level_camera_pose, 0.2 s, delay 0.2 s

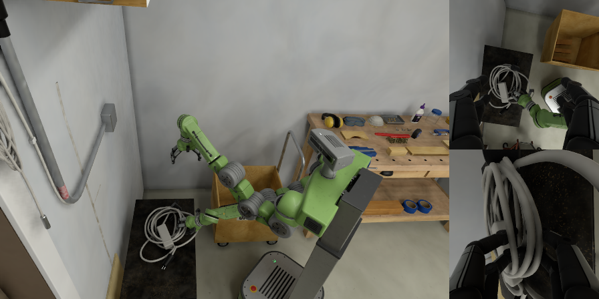R -118 1434 1001, -67 73 16, 73 68 -2, 11, tips 18 -17 143, 18 10 142, -18 7 142, -18 -6 141. L -106 1029 1153, -3 98 17, 97 -1 26, 120, tips 18 68 147, 18 -67 147, -18 -67 147, -18 67 147. Camera 1499, 6 64 77, 100 -9 0
R470858500433573516573568498011t500500500i500500500m500500500r500500500 L473757538497598517597499526120t500500500i500500500m500500500r500500500

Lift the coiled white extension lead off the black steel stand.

R470847500433572517573568499000t500520491i500473485m500466478r500529482 L474757538496598517597499526120
